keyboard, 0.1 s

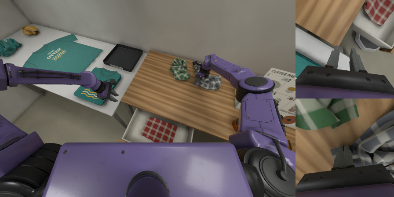R 412 655 519, 4 100 4, 63 -6 78, 2. L -213 571 309, 37 93 3, 0 3 -100, 31. Base. Head 0 62. Camera 1522, 0 88 47, 100 0 0

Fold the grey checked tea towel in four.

R> a1 r10 s3
